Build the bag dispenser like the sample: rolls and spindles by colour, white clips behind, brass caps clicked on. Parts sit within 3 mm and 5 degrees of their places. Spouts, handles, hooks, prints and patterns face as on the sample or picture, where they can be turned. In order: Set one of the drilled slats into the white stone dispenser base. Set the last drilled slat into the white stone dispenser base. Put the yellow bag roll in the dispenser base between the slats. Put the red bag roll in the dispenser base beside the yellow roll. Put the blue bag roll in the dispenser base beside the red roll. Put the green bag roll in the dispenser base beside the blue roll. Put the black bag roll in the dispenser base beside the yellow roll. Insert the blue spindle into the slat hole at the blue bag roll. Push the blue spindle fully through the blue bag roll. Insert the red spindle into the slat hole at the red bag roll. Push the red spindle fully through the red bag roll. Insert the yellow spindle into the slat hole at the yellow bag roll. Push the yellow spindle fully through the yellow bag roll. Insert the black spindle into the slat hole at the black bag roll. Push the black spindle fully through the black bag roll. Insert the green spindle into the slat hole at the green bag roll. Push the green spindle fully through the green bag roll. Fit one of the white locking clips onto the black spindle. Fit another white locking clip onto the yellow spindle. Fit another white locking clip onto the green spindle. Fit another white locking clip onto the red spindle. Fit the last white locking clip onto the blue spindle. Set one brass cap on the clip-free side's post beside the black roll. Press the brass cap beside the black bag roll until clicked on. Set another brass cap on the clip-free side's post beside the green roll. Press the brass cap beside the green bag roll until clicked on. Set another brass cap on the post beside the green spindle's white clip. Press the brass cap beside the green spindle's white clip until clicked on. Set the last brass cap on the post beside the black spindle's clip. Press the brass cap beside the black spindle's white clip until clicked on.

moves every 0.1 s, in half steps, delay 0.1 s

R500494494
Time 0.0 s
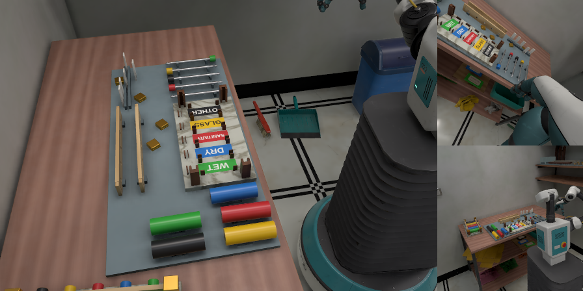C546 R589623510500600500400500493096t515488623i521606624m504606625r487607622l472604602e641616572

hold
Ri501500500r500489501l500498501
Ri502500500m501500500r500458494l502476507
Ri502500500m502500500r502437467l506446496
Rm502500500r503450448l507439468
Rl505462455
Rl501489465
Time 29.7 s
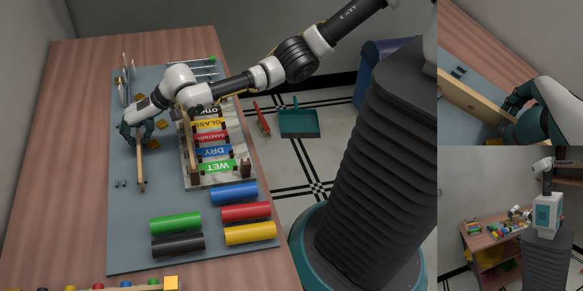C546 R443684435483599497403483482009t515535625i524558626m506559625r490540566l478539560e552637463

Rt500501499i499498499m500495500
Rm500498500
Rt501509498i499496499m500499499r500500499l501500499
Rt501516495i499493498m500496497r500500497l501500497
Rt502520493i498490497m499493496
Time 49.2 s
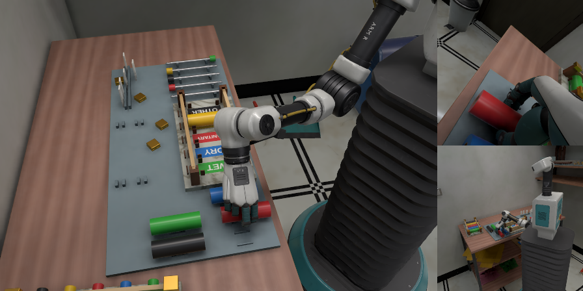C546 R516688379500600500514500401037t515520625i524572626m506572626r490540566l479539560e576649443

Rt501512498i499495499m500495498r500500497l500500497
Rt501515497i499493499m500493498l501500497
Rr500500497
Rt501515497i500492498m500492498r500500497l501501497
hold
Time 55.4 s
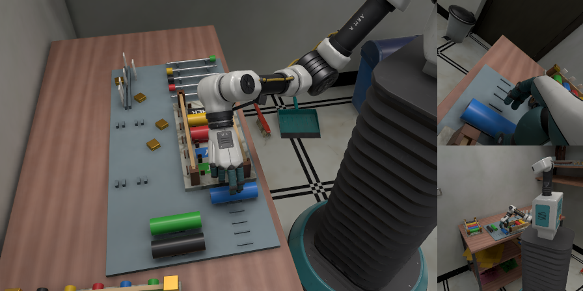C546 R508677393503599488517488402044t515517625i524576625m507576626r490540566l479539559e566648462

hold
R503496500
R503498500
R506510500
R507524501
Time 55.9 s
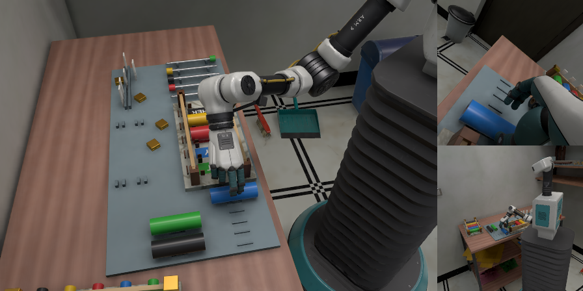C546 R508678393502599488517488402044t515517625i524576625m507576626r490540566l479539559e567648462

R507538501
R504542501
R503534500
R503518500t500506500i500495500m500495500
R503506500
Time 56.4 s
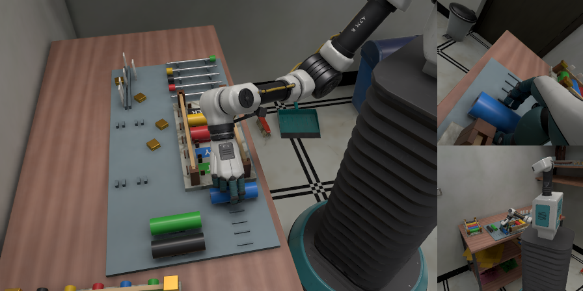C546 R509687394502599488517488402039t515520625i524574626m507574626r490540566l479539559e569649462

R503502500t500505500i500495500m500495500
R503500500t500501500i500499500m500499500
Rt500507499i499497500m500497499r500501499l500500499
Rt501513497i499495499m500495498r500500497l500500498
Rt501516496i499493498m499493497l501500497
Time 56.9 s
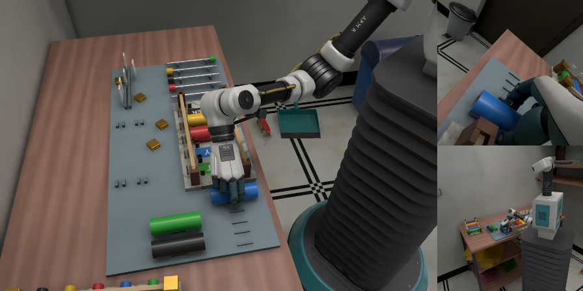C546 R509688394502599488517488402036t515522624i524572626m507572625r490540564l479539558e569649462

Rm499493498r500500497
Rt501515497i499492498m500492498r500500497l501501497
Rr500500497
R502484501m500492498r500500497l500500498
R502462501r500500497l500500498
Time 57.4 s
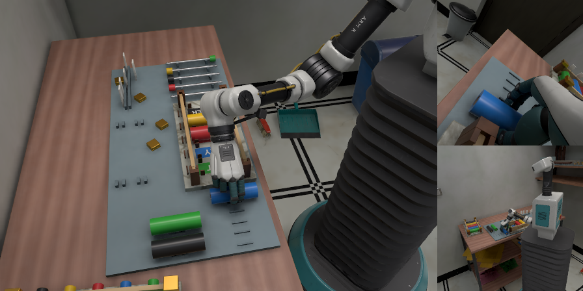C546 R509687394502599488517488402035t515522624i524572625m507572625r491540560l479540554e569649462

R499430507
R497402516502498501500
R489398538506498502500r499501498l500501498
R479414564510500501500
R470444587514500502500
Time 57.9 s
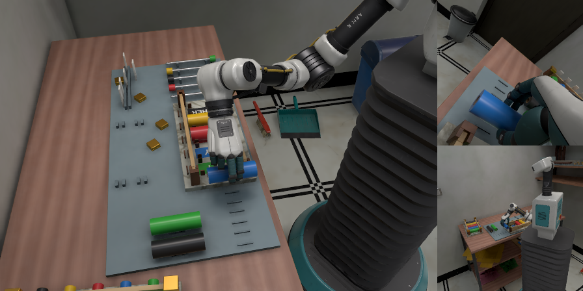C546 R505666404501600493518493402035t515522624i524572625m506572625r490541557l479541551e562645469

R466476600516500503500r500502499l500501499
R465500602516500503500
R466510598514500502500
R473512580511500502500
R483516554509500502500
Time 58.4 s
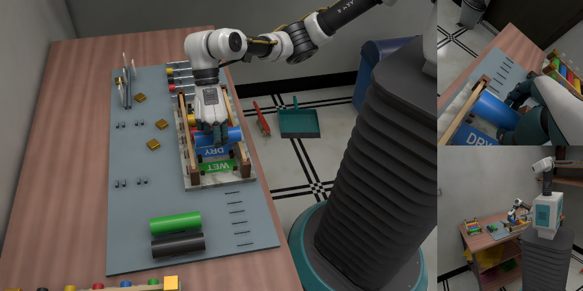C546 R497666426499600504518504402035t515522624i524572625m506572625r490542556l478541551e555637488

R492516530507500501500
hold
hold
hold
R504504498
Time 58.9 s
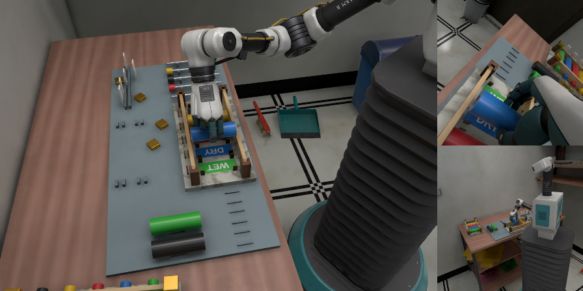C546 R496669430499600507518507402035t515522624i524572625m506572625r490542556l478541551e555636490

R504514498
R504530498
R503542500
R503550500
R503548500
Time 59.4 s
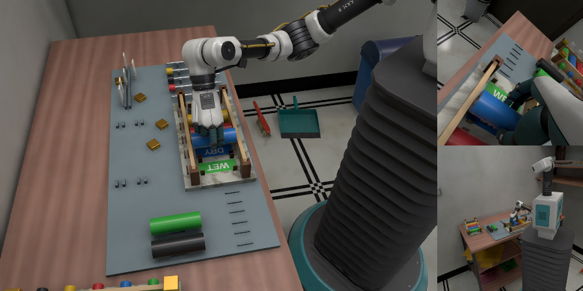C546 R496677430499600507518507402035t515522624i524572625m506572625r490542556l478541551e558639488

R503538500
R503524500
hold
hold
hold
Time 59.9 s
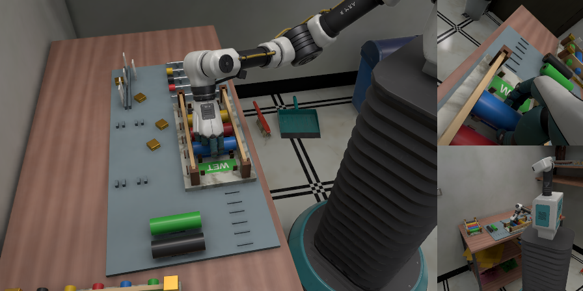C546 R496683430499600507518507402035t515522624i524572625m506572625r490542556l478541551e559640486

R501496498t501512498i500494500m500494499r500501500
R503494500t500504500i500498500m500498500r500501500
R503494500t500499500i500501500m500501500r500499500
Rt500497500i500503500m500503500r500499500
Rt500497500i500503500m500503500
hold
Rr500500503l500499501
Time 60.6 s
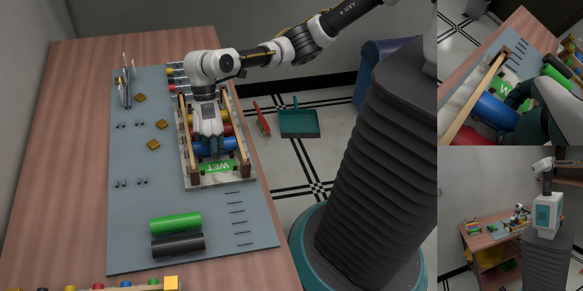C546 R496683430499600507518507402042t515518625i524575626m507575626r490542556l478541551e559640487

Rr500499504l500498505
R501486498m500501500r500497505l500499504
R503472500r500499506l500499503
R503448500l501498503
R503424500r500501503
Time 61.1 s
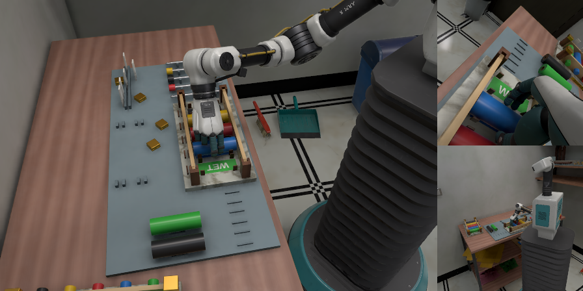C546 R497678430499600507518507402043t515518625i524575626m507576626r490540564l478539556e558639488

R501416498r500500502l501499502
R503426500l500500501
R503452500l500501501
R503476500
Rl500501501
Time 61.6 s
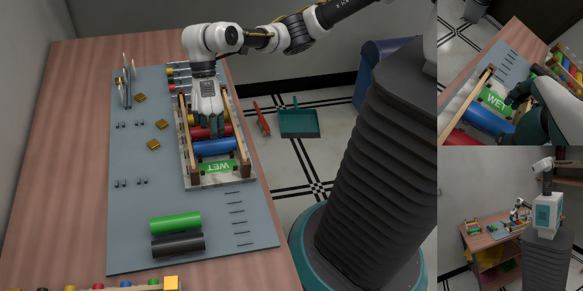C546 R497664430499600507518507402043t515518625i524575626m507576626r490540566l479538558e554634491

R501496498
Rl500500501
B500499501
B503492511
B509481529
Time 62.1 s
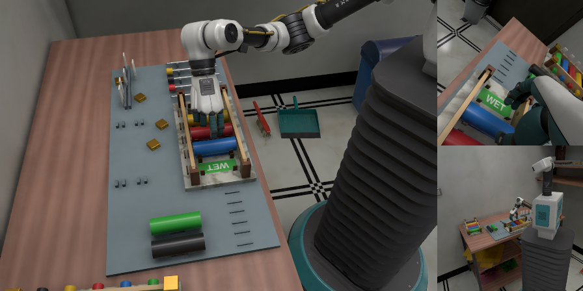C546 R496664430499600507518507402043t515518625i524575626m507576626r490540566l478539559e552634491

B516470545
B519464552
B517467547
B511476534
B505490515
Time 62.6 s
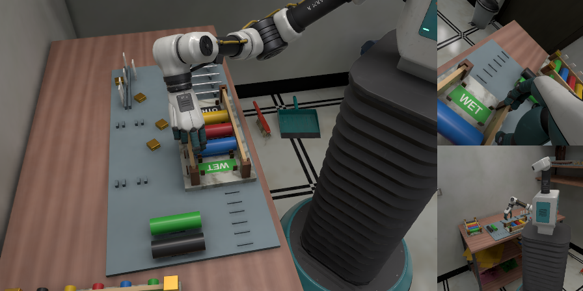C546 R481665414499600507533507406043t515518625i524575626m507576626r490540566l478539559e528634482

hold
hold
hold
hold
hold
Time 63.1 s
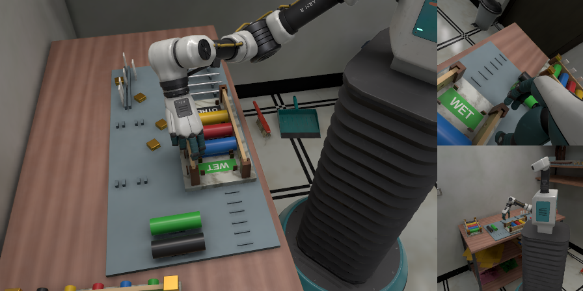C546 R483663411497600507535508406043t515518625i524575626m507576626r490540566l478539559e528634482

hold
hold
hold
hold
hold
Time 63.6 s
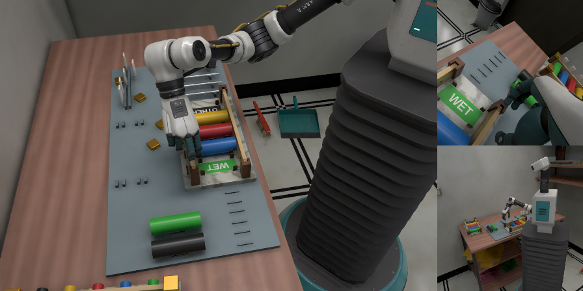C546 R482664411498600507535507406043t515518625i524575626m507576626r490540566l478539559e528634482

R497504479496502499500
R491514455490506497500i500501500
R487522426484510494500
R483528409481512494500
R482532398478514495500
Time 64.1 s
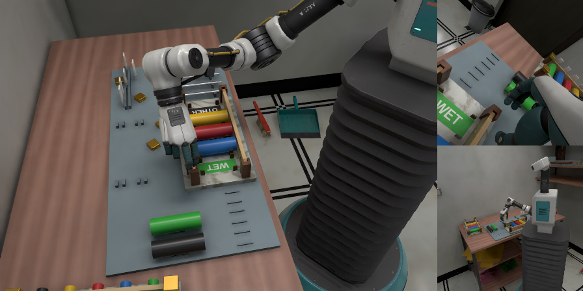C546 R479668399502600497529497404044t515518625i524576626m507576626r490540566l478539559e529637469

R481534397478514495500
R481530405479512497500
R484526415480512499500
R489520436484510500500
R494512455490508499500
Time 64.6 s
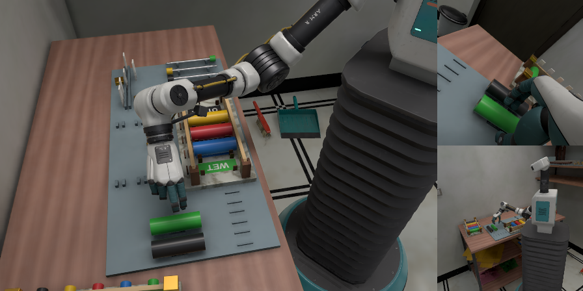C546 R474676375504598481519480404044t515518625i524576626m507576626r490540566l478539559e531636451

R497504476494504500500
hold
hold
hold
hold
hold
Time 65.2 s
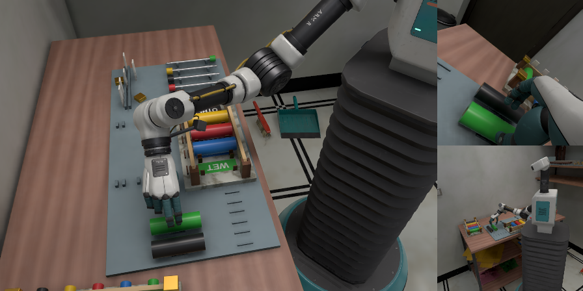C546 R473677372504597478517478404044t515518625i524576626m507576626r490540566l478539559e531636448

hold
R502496501
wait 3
R506508500
R507522501
R507538501
R504542501
R503532500
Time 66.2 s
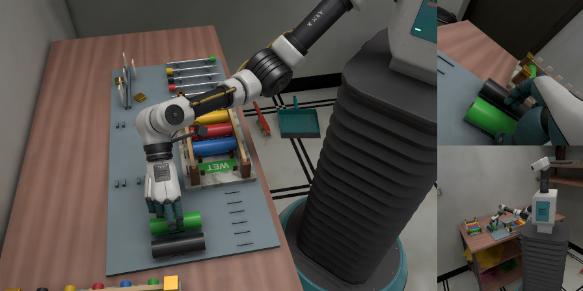C546 R474685372504597478517478404044t515518625i524576626m507576626r490540566l478539559e532636447

R503518500t500506500i500494500m500494500
R503508500
Rt500506500i500494500m500494500
R504500501t500503499i500498499m500498499
Rt501509498i499496499m499496498r500500499l500501499
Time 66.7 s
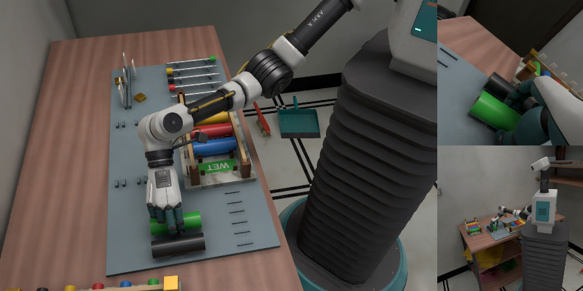C546 R474687372504597478517478404037t515521625i524572625m507572626r490540566l478539559e532636447

Rt501514497i499494499m499494498r500500497l501500497
Rt501516497i499492499m500492498l501501497
Rm500492498r500500497
Rr500500497l501501498
Rl500500498
R504486501r500500497l500500498
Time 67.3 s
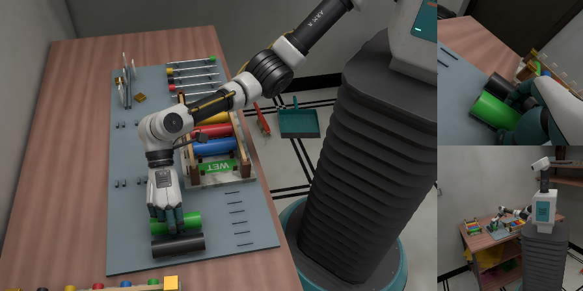C546 R474687372504597478517478404035t515522624i524572626m506572625r491540561l479540555e532636447

R503464503
R506436511502500501500r499501497l500501498
R516412524504500501500
R529410546509500502500
R543424566511500502500r500501499l500501498
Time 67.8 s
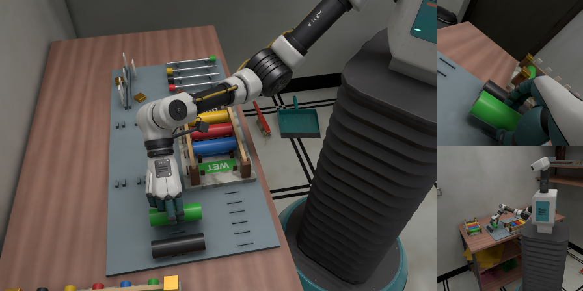C546 R476675375503598480517480404035t515522625i524571626m506572625r490541558l479541553e533639455

R550450583516500503500
R557472591517500502500
R558486595520500501500r500501499
R558496598520498501500
R555498592519498503500
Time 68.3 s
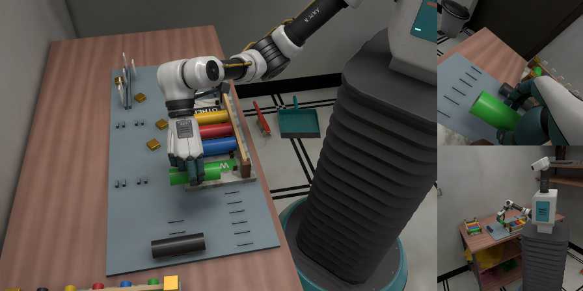C546 R488666397501600494517494402035t515522625i524571626m506572625r490542556l478542551e535641481

R550500586517500502500
R544504569514500502500
R531510547510500501500
R518512526506500500500
R508506509
